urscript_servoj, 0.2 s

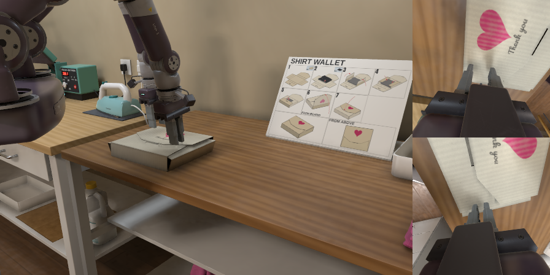R joints -33 47 15 92 3 19 -94, 436 62 80, 9 8 -99, 82 55 12, 13. L joints 14 35 28 101 -1 14 -69, 418 280 79, 4 2 -100, -83 -56 -4, 37. Torso joints 756. Base. Camera 235 -951 397, 26 92 -29, 96 -29 -4
servoj([-0.5789, 0.8236, 0.2621, 1.6026, 0.0535, 0.3294, -1.6343]) # right
rq_move(219) # right
servoj([0.2460, 0.6031, 0.4892, 1.7569, -0.0233, 0.2485, -1.1977]) # left
rq_move(155) # left
set_torso([0.756])
set_base([0.000, 0.000, 0.0000])

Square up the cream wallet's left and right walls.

servoj([-0.5037, 0.9416, 0.1918, 1.4243, 0.0239, 0.4778, -1.6821]) # right
rq_move(238) # right
servoj([0.3692, 0.5258, 0.5512, 1.8720, -0.1094, 0.1285, -1.2353]) # left
rq_move(221) # left
